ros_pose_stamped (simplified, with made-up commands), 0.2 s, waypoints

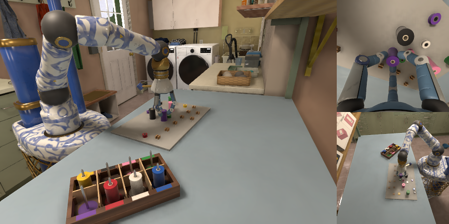R 410 267 51, 0 0 -100, -6 100 0, 26, tips 0 -21 147, 18 10 147, -18 10 147. Base. Camera 876 -316 365, -55 74 -39, 81 58 -5
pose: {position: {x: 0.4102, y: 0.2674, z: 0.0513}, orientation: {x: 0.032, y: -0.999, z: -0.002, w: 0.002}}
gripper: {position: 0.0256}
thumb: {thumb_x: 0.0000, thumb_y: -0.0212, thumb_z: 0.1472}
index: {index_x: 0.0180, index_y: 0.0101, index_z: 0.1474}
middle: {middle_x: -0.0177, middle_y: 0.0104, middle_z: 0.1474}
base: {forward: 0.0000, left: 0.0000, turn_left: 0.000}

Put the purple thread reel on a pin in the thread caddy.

pose: {position: {x: 0.4103, y: 0.2674, z: 0.0510}, orientation: {x: 0.032, y: -0.999, z: -0.002, w: 0.002}}
gripper: {position: 0.0080}
thumb: {thumb_x: 0.0000, thumb_y: -0.0080, thumb_z: 0.1401}
index: {index_x: -0.0002, index_y: 0.0000, index_z: 0.1368}
middle: {middle_x: 0.0000, middle_y: 0.0003, middle_z: 0.1368}
base: {forward: -0.0001, left: -0.0001, turn_left: 0.000}
